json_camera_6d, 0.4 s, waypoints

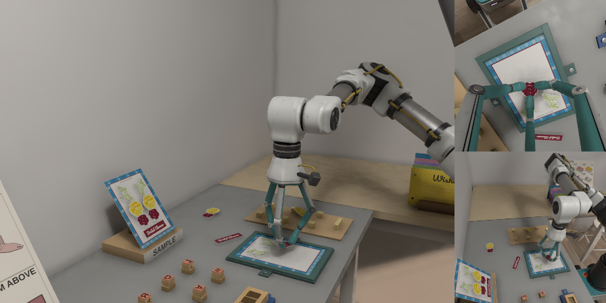R 131 204 915, 1 97 25, -99 4 -10, 19, tips 0 -16 199, 14 7 199, -15 8 199. Base. Camera 464, -1 -97 -24
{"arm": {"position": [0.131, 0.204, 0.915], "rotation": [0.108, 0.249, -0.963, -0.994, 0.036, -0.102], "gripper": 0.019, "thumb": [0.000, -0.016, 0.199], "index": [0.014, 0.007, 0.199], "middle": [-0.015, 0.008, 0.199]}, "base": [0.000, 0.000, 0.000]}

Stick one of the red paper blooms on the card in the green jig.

{"arm": {"position": [0.143, 0.217, 0.886], "rotation": [0.100, 0.241, -0.965, -0.995, 0.038, -0.093], "gripper": 0.004, "thumb": [0.000, -0.014, 0.198], "index": [0.009, 0.006, 0.197], "middle": [-0.010, 0.006, 0.198]}, "base": [0.000, 0.000, 0.000]}
